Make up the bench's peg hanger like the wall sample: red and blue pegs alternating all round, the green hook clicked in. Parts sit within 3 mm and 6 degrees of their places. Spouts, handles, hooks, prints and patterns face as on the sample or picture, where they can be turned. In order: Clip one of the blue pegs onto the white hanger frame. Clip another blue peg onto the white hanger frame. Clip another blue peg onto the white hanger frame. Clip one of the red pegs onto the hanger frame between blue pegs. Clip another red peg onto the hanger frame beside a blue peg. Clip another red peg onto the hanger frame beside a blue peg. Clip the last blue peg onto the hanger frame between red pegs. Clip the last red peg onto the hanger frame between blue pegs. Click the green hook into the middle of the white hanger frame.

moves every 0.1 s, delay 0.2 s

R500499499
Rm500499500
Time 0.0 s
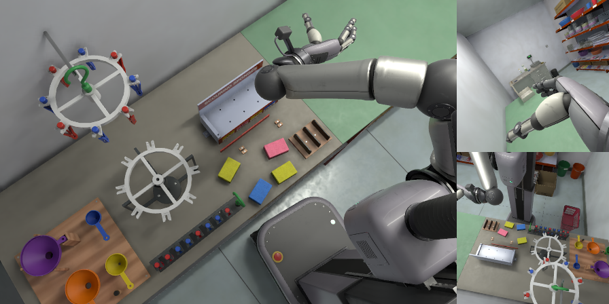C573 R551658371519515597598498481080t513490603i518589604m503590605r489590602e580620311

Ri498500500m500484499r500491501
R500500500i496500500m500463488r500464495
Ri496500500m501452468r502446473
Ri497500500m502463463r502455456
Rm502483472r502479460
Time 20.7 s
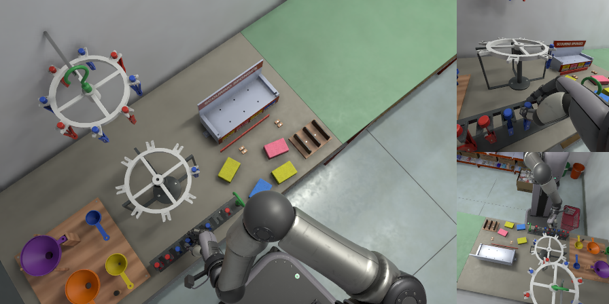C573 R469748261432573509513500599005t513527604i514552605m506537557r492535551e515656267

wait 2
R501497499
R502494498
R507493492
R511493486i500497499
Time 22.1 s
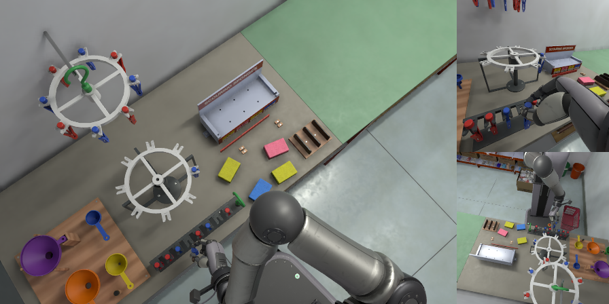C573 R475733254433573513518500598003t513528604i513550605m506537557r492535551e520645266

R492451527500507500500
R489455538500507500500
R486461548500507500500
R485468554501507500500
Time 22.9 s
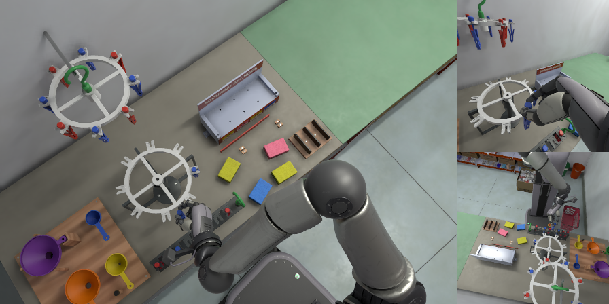C573 R467708280436573523534499594003t513528604i513550605m506537557r492535551e539633276

R482500565500507500500
R482500565501507501500
R483501564501507501500
R483501562501507500500
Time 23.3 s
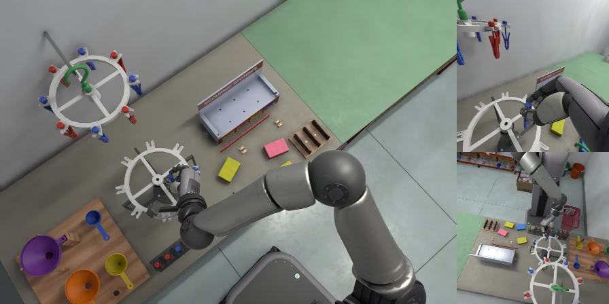C573 R460708302439574528542500591003t513528604i513550605m506537557r492535551e540637280

R485500556500506500500
R487500547500505500500
R490499534500504501500t501504499
R493499523501503501500
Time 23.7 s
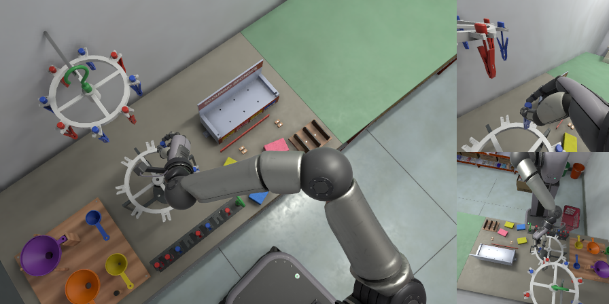C573 R455708322441574533548500588003t513528604i513550605m506537557r492535551e537644283

R496499512
R499499505501501500500
hold
hold
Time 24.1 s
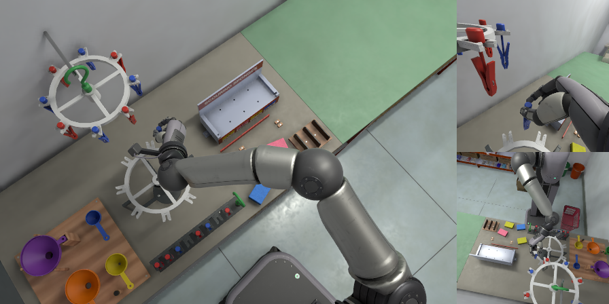C573 R453708328441573535550499586003t513528604i513551605m506537557r492535551e535647284

hold
hold
hold
R499499498
R499498497
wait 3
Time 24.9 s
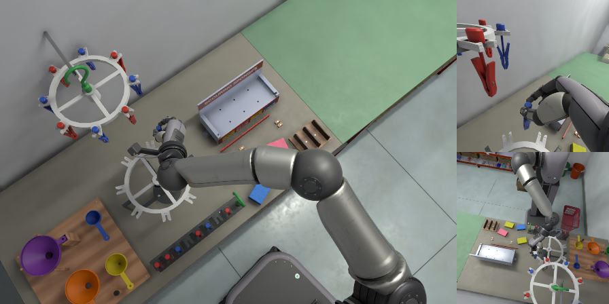C573 R453708328441573535551499586003t513528604i513551605m506537557r492535551e535647283

hold
R500505500500498500500
R500511501501496499500
R500520505501495499500
R498527509501495499500
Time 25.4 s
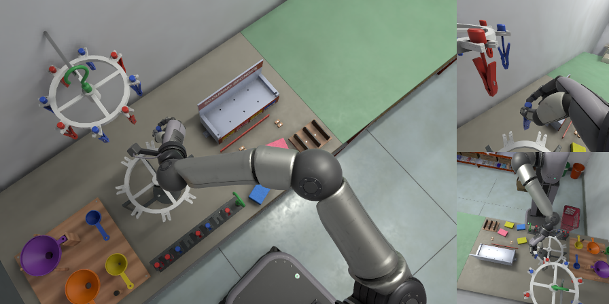C573 R453709328441573535550499587003t513528604i513551605m506537557r492535551e535648284

R494530513501496500500
R489532516
R481528513
R475524508
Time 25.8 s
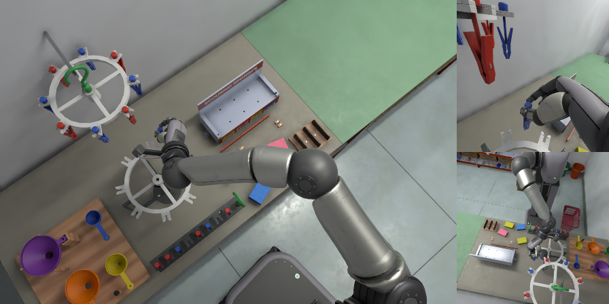C573 R452717331440573532545498589003t513528604i513551605m506537557r492535551e532654285

R474518502
R476514497
R484513494
R490513492
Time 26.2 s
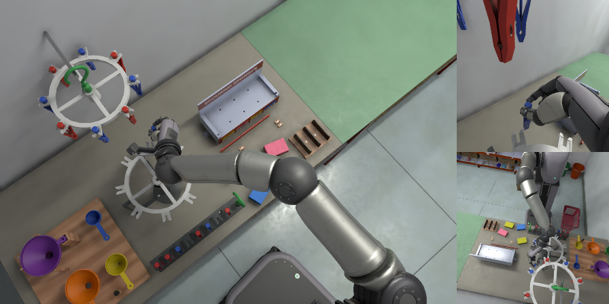C573 R444726334440573532545498589003t513528604i513551605m506537557r492535551e525664282

R497511489
R502507487
R504503484
R505500483
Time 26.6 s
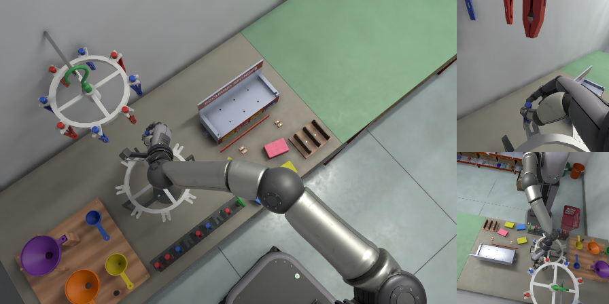C573 R441730332440573532545498589003t513528604i513551605m506537557r492535551e522667280

R504500484
R503500486
R502500490
R502500493
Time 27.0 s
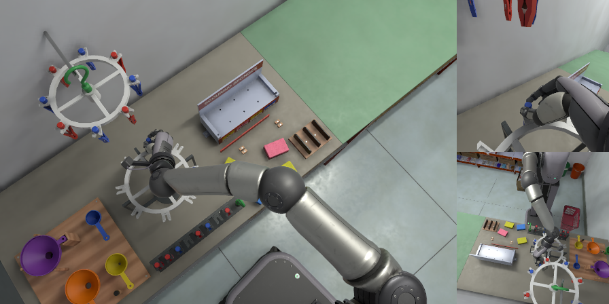C573 R442731327440573532545498589003t513528604i513551605m506537557r492535551e523665280

R501502496
R501503498
hold
R500501499
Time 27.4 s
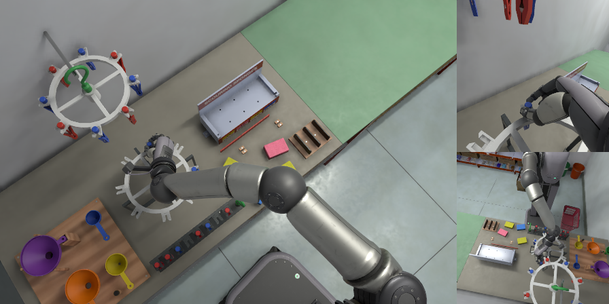C573 R442731325440573532545498589003t513528604i513551605m506537557r492535551e523664280

hold
hold
Rt500502500i500498500
Rt500501500i500499500
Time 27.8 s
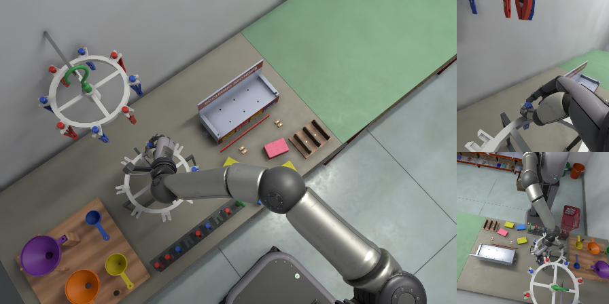C573 R442732325440573532545498589003t513528604i513551605m506537557r492535551e523665280

Rt500499500i500501500
Rt500498500i500502500
Rt500496500i500503500
hold
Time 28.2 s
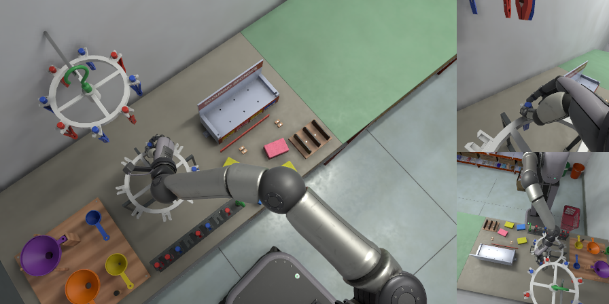C573 R442732325440573532545498589004t513528604i513552605m506537557r492535551e523665280

Ri500503500m500500501r500500501
Rt500498500m500500502r500499503
R500498499t499498500i499502500
R501491499m500500502r500499503
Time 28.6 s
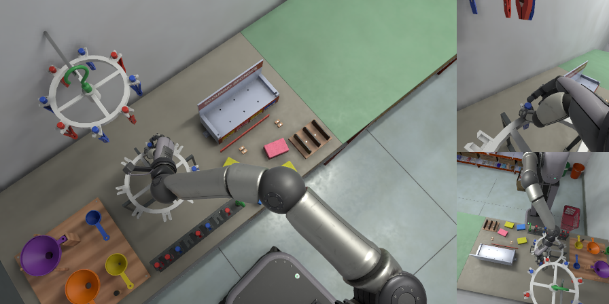C573 R442732325440573532545498589009t513524604i513555605m506537558r492535551e523665280

R501484498
R505480494t500499501i500501500m499500502
R509482487500501500500r500500501
R518487476500502500500
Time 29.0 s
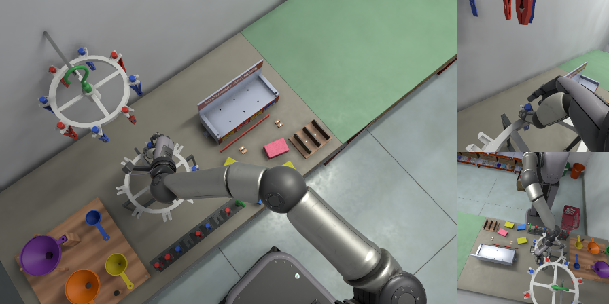C573 R443729325440573532545498590011t512523604i512556605m506537560r492534555e524662280

R525492464500503500500m500500501
R532496454499504500500m500500501
R537497448499505499500
R539498446499505499500
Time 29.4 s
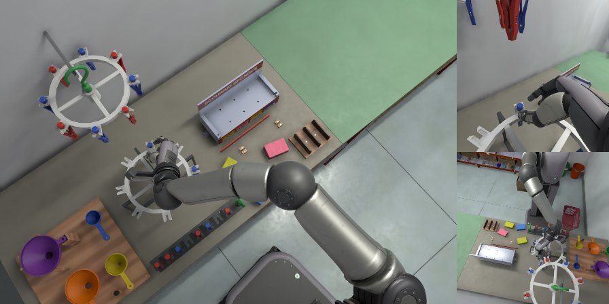C573 R448725317440573533546498589012t513522605i513557605m505537561r492534555e527654280

R540498445500505499500e507481496
R540498444500505500500
R540499444499505500500
R539504446499505500500
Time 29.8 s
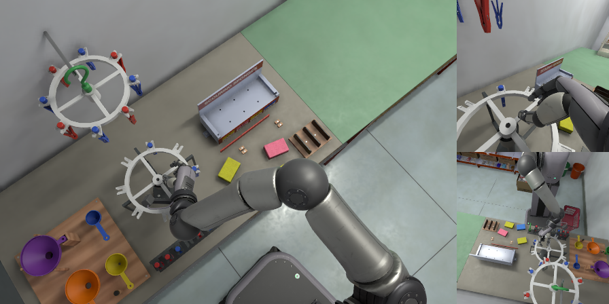C573 R462725300442574536551498586012t513522605i513557605m505537562r492534556e530647279

R538511448499505499500
R534523453499505499500
R530534458499505499500
R524538465499505500500
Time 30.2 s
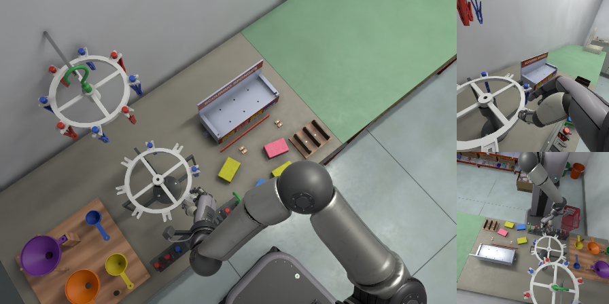C573 R475727282444574538556499583012t513522605i513557605m505537562r492534556e528645276

R519538472
R512534482
R506530491500501500500
R501524497
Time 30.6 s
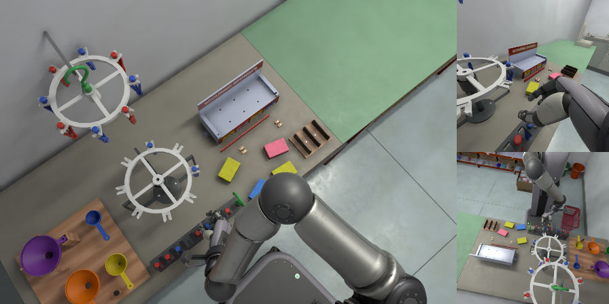C573 R483739271446574540560500580012t513522605i513557605m505537562r492534556e520654273

R499519500
R499512500
hold
hold
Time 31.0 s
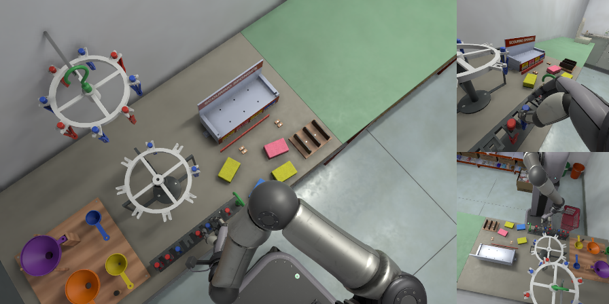C573 R484747270447574541560500580012t513522605i513557605m505537562r492534556e517660272

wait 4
R500499501
hold
hold
R500500500
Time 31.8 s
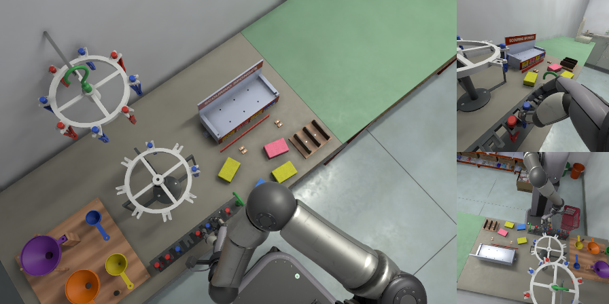C573 R483748270447574540560500580012t513522605i513557605m505537562r492534556e517660272

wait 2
Rt500506500i500495500
hold
Rt500506500i500495500
Rt500505500i500494500
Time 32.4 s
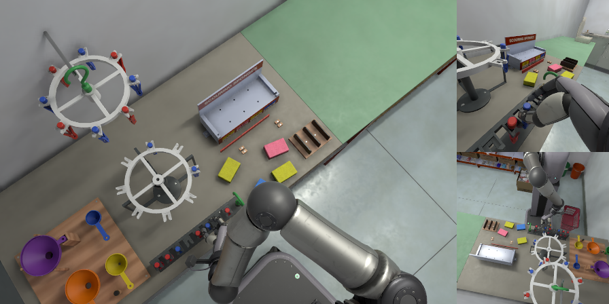C573 R483748271447574541560500580009t513524605i513555605m505537562r492534556e517660272

Rt500504499i500496499
Rt500505498i501495498m500500498r500500498
Rt500507498i501494498m500500497
Rt501508498r500500497
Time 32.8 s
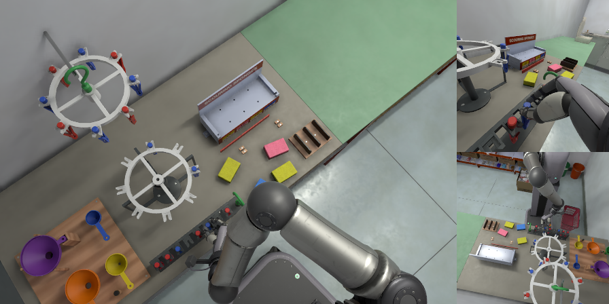C573 R483748271447574541560500580003t513528605i513551606m505537562r492534555e517660272

Rt501507498m500500497
Rr500500498
hold
hold
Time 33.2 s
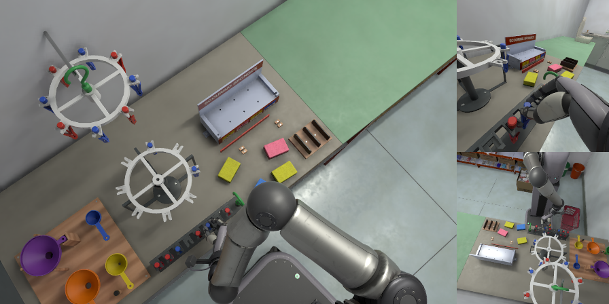C573 R483748271447574540560500580002t513529605i513551605m505537558r492534553e517660272

R500497500m500500499r500501499
R501494498
R505493493
R510494487
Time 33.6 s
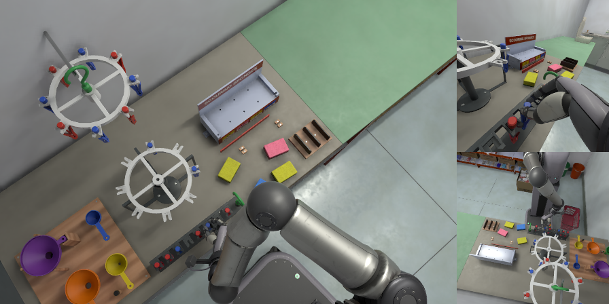C573 R483748271447574541560500580002t513529604i513551605m505537557r492534551e517660272

R513494482
R514491481500498500500
R510481486500495500500
R506469493500490499500
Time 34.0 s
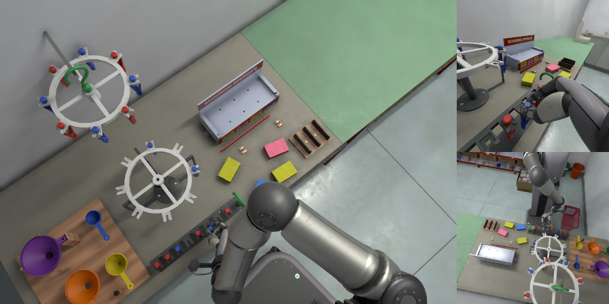C573 R486746267446574540560500580002t513529604i513551605m505537557r492535551e517659271

R503455499500486500500
R501446501500482500500
R495444504500481500500
R487448506500481500500
